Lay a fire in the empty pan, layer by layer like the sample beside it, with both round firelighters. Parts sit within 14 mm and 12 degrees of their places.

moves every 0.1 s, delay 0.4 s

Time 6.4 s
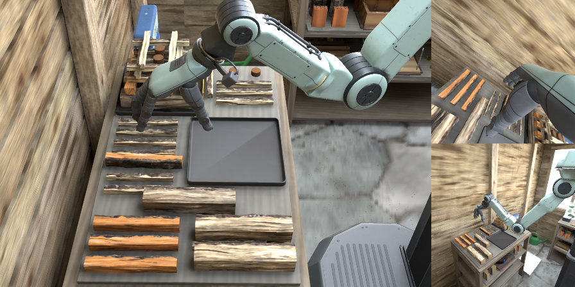C544 R479685459500600500400500502115t519487648i527625649m505626650r484626645e577676485

hold
B500500497
B501500490
B503500480
B505500470
R499500502 B506500461
B507500453
R500500502 B508500447
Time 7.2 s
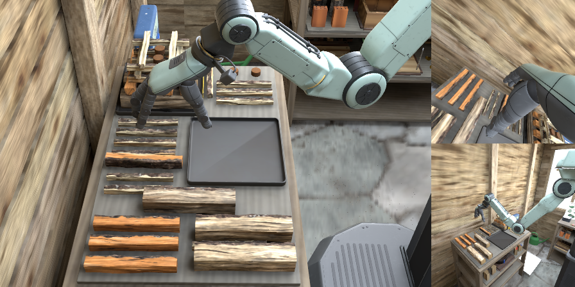C544 R478685462500600500400500503115t519487648i527625649m505626650r484626645e577676486

B508500442
B508499438
B509499436
B510499437
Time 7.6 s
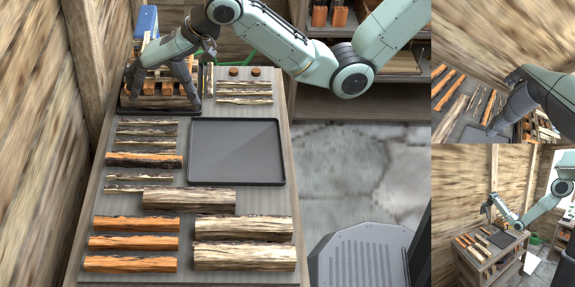C544 R471685485500600500401500516115t519487648i527625649m505626650r484626645e573676494

B509499439
B508499442
B508500446
B507500452
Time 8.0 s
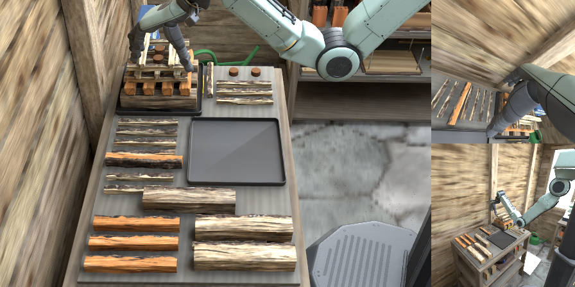C544 R468685520500600500406500534115t519487648i527625649m505626650r484626645e569676510

B506500459
B505500467
R500500499 B504500477
B502500487
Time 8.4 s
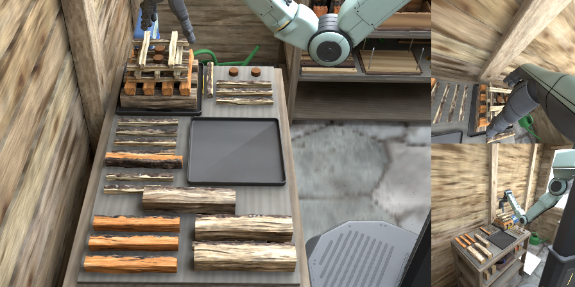C544 R470685552500600500413500550115t519487648i527625649m505626650r484626645e568676525

R499499498
hold
R500500499
hold
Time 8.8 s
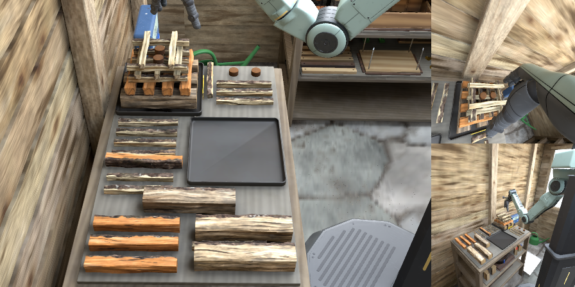C544 R473685569500600500418500558115t519487648i527625649m505626650r484626645e568676534

hold
hold
hold
hold
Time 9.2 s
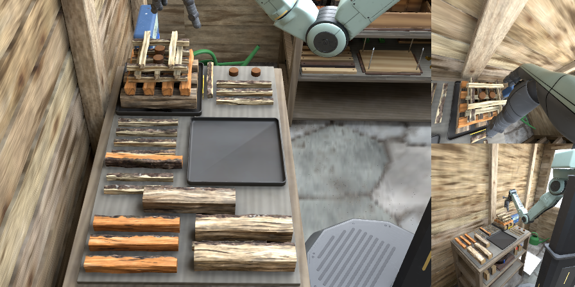C544 R473685568500600500419500558115t519487648i527625649m505626650r484626645e568676534

R500504500e500504500
R500512500e500512500
R500519500e500519500
R500522500e501522500
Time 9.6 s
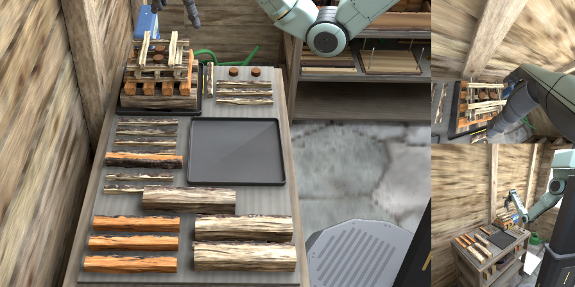C544 R473685568500600500418500558115t519487648i527625649m505626650r484626645e568676534

R500522500e501521500
R500518500e499519500
R500510500e499512501
hold
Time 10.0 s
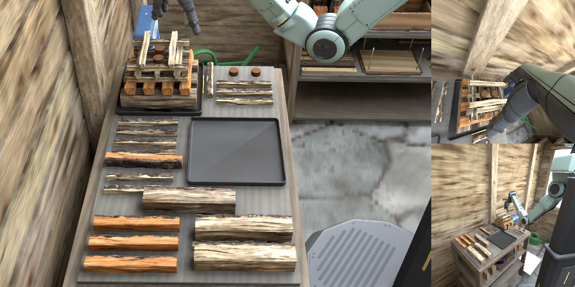C544 R473691568500600500418500558115t519487648i527625649m505626650r484626645e569681534

hold
hold
hold
hold
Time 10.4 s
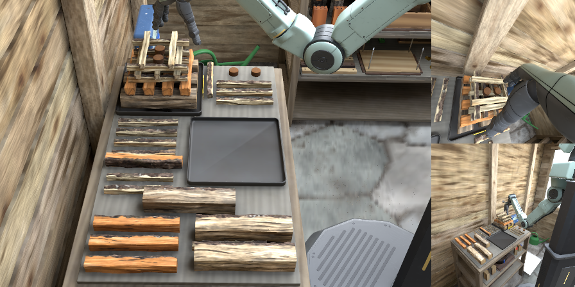C544 R473698568500600500418500558115t519487648i527625649m505626650r484626645e568689534

Rm500498500
Ri497500500m500477498r500488501
Ri495500500m501448482r500451492
Ri493500499m502435455r502430465
Rm502453449r503440438
Rm502479464r504471444
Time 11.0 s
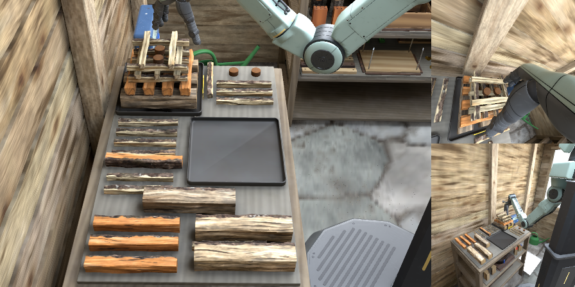C544 R473698568500600500418500558115t519487648i527625649m505624650r484626645e568688534

hold
Rm500498492r500500491
Ri500501500m500500494r500500498
R503501491500496500500t500503501i500497500
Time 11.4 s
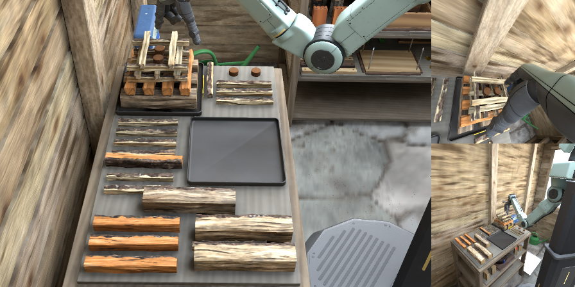C544 R473698568500600500419500558082t519487647i520621650m507555602r487550598e568688534

R507504477501491499500t500507501i500494500
R510507465502486499500t500510501i500491500
R512507457502483499500t500511500i500490500
R513508454502482499500t500510500i500490500
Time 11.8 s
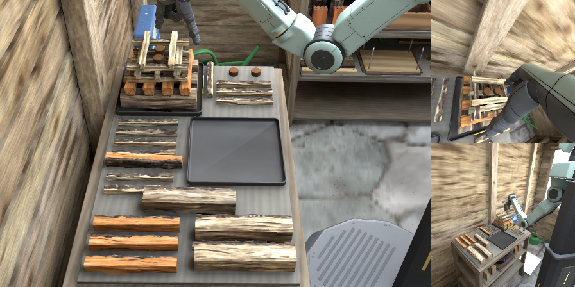C544 R473698568500600500418500557080t520487648i520621650m508552590r487548580e568688534

R513509454501481499500t500510500i500489500
R513510454501481499500t500511500i500489500
R513509455502481499500t500512500i500495500
R513509454502481499500t500511500i500495500
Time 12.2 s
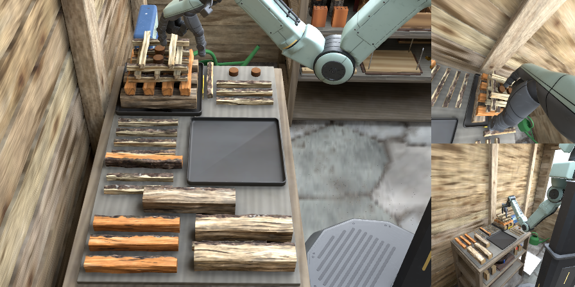C544 R478700552501600503407500538063t520499649i520609650m508553590r487548580e574693529

R513509454501481500500t500502500i500495500r500500499
R513509455501482500500t500513499i501482498m500500497r500500497
R514509455501482500500t500501500i500499500m500499500r499500500
R514509454501481500500t500506500i500497500m500499500
